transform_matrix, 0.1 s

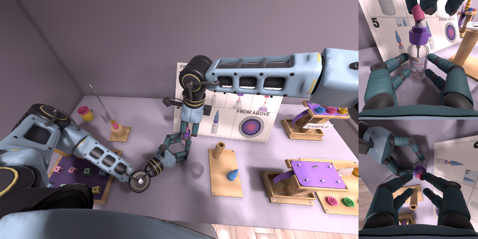R 409 69 144, 1 1 -100, 100 6 1, 19, tips 18 -18 131, 19 17 131, -19 18 131, -19 -19 131. L 401 90 46, 89 -44 -14, -44 -90 0, 35, tips 18 25 130, 19 -26 131, -19 -24 130, -19 22 130. Base. Head 17 52. Camera 124 23 559, 59 18 -79, 29 -96 0
right matrix: -0.062 0.998 0.011 0.409 0.998 0.062 0.012 0.069 0.011 0.011 -1.000 0.144; gripper: 0.019; thumb: 0.018 -0.018 0.131; index: 0.019 0.017 0.131; middle: -0.019 0.018 0.131; ring: -0.019 -0.019 0.131
left matrix: 0.123 -0.441 0.889 0.401 -0.060 -0.898 -0.437 0.090 0.991 0.001 -0.137 0.046; gripper: 0.035; thumb: 0.018 0.025 0.130; index: 0.019 -0.026 0.131; middle: -0.019 -0.024 0.130; ring: -0.019 0.022 0.130
base: 0.000 0.000 0.000
head: 0.295 0.905

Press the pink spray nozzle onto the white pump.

right matrix: -0.064 0.998 0.001 0.408 0.998 0.064 0.000 0.068 0.000 0.001 -1.000 0.139; gripper: 0.014; thumb: 0.018 -0.014 0.131; index: 0.019 0.015 0.132; middle: -0.019 0.014 0.131; ring: -0.019 -0.014 0.131
left matrix: 0.124 -0.441 0.889 0.401 -0.057 -0.898 -0.437 0.090 0.991 0.003 -0.136 0.047; gripper: 0.018; thumb: 0.018 0.005 0.123; index: 0.019 0.006 0.117; middle: -0.019 0.005 0.118; ring: -0.019 -0.005 0.118
